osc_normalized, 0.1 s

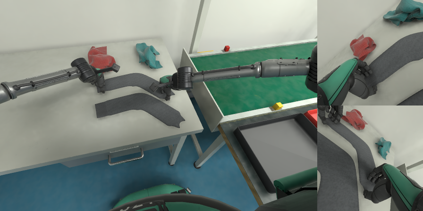R 529 -168 796, 1 0 -100, 100 10 1, 30, tips 15 25 125, 21 70 126, 4 70 125, -12 71 122, -27 72 109. L 643 113 796, 1 1 -100, -100 -5 -1, 34, tips 15 -22 124, 21 -71 125, 4 -71 125, -13 -72 122, -28 -73 109. Base. Head -14 49. Camera 117 -19 1312, 56 -16 -81, -25 -97 2

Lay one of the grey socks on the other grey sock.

[0.000, 0.000, 0.000, 0.000, 0.000, 0.000, 0.56, 0.000, 0.009, 0.000, 0.000, -0.006, -0.001, 0.000, -0.006, -0.001, 0.000, -0.008, 0.000, 0.000, -0.008, 0.000, 0.000, 0.000, 0.000, 0.000, 0.000, 0.000, 0.46, 0.000, -0.007, 0.000, 0.000, 0.000, 0.000, 0.000, 0.008, 0.000, 0.000, 0.008, 0.000, 0.000, 0.008, 0.000, 0.000, 0.000, 0.000, 0.000, 0.000]
